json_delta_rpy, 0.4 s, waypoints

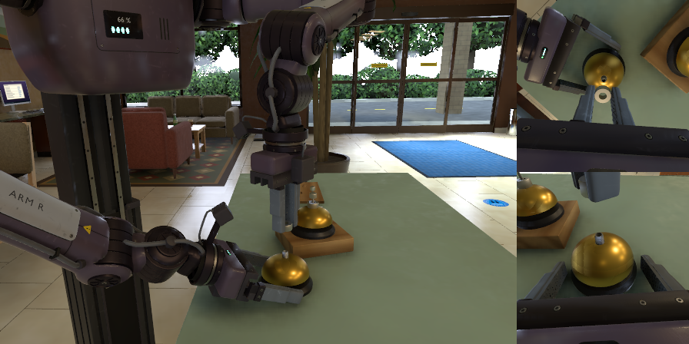R 375 60 15, 45 79 -41, 87 -50 0, 103. L 381 68 117, 0 0 -100, 9 100 0, 22. Base. Camera 694 -385 352, -61 75 -26, 78 63 -2

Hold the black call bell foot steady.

{"right": {"position": {"x": -0.3, "y": 1.2, "z": 0.4}, "rotation": {"roll": -0.4, "pitch": 0.2, "yaw": 0.0}, "grip": 0.75}, "left": {"position": {"x": -0.3, "y": 1.2, "z": -0.5}, "grip": 0.00}, "base": {"forward": 0.1, "left": -0.1, "turn_left": 0.0}}
